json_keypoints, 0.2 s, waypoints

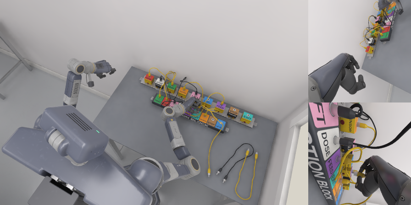R 623 -273 102, 26 -85 -46, 96 20 18, 2, tips 16 34 106, 19 57 108, 6 45 63, -10 43 56, -22 42 51. L 521 291 228, 23 14 -96, -77 64 -9, 10, tips 17 -29 106, 17 -65 108, 6 -43 74, -10 -40 66, -22 -39 60. Base. Camera -15 -319 1236, 42 24 -87, 45 -89 -3
{"right": {"points": [591.7, -171.5, 156.8, 612.9, -275.4, 99.7, 633.9, -271.0, 103.6], "thumb": [15.9, 34.1, 106.3], "index": [18.5, 57.1, 108.1], "middle": [6.0, 44.9, 62.6], "ring": [-10.1, 42.9, 55.9], "little": [-21.8, 41.9, 50.6]}, "left": {"points": [493.7, 274.1, 343.5, 509.4, 300.8, 226.6, 532.5, 281.6, 229.2], "thumb": [17.3, -29.0, 106.0], "index": [17.5, -65.0, 107.5], "middle": [6.3, -43.2, 74.0], "ring": [-10.2, -40.1, 66.1], "little": [-21.7, -38.6, 59.7]}, "base": [0.0, 0.0, 0.000]}

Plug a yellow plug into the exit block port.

{"right": {"points": [591.6, -170.0, 136.7, 611.3, -274.7, 80.7, 630.7, -270.6, 83.4], "thumb": [19.6, 51.4, 96.3], "index": [22.6, 40.2, 97.0], "ring": [-10.7, 42.3, 56.5], "little": [-21.4, 41.9, 50.6]}, "left": {"points": [493.8, 274.0, 343.5, 509.5, 300.6, 226.5, 532.6, 281.5, 229.2], "thumb": [16.7, -28.6, 106.1], "index": [17.7, -65.1, 107.0], "middle": [6.0, -43.2, 74.6], "ring": [-10.2, -40.1, 66.0], "little": [-21.1, -39.4, 59.0]}, "base": [0.0, -0.1, 0.000]}
